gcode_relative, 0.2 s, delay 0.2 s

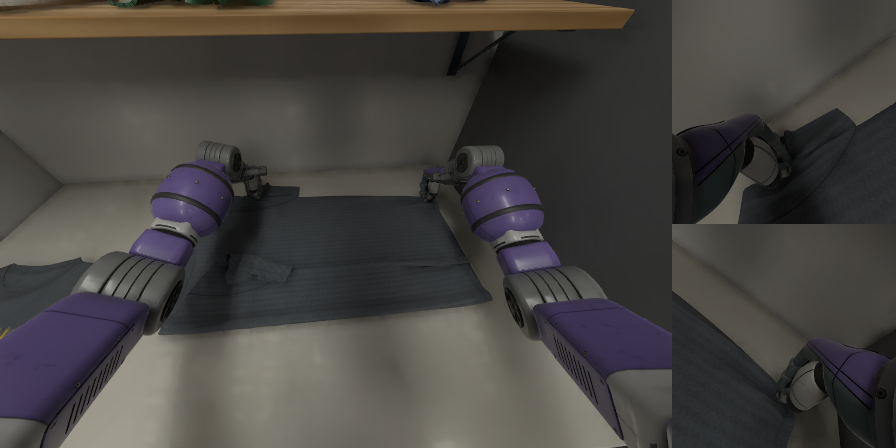R 658 -333 820, 0 0 -100, 100 0 0, 0, tips 15 43 122, 19 57 125, 4 54 124, -12 52 122. L 715 181 824, 0 0 -100, -100 0 0, 0, tips 15 -45 121, 20 -59 125, 4 -56 124, -12 -54 122. Base. Head -6 49. Camera 172 -8 1286, 66 -6 -75, -10 -100 0

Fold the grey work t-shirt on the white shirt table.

T1 G91 G1 X-3.5 Y-0.4 Z6.4
T1 M100 (thumb) 0.5 1.0 -0.6
T1 M100 (middle) -0.6 -1.1 0.2
T1 M100 (ring) 0.0 -0.9 0.0
T2 G91 G1 X-8.8 Y-0.1 Z14.2
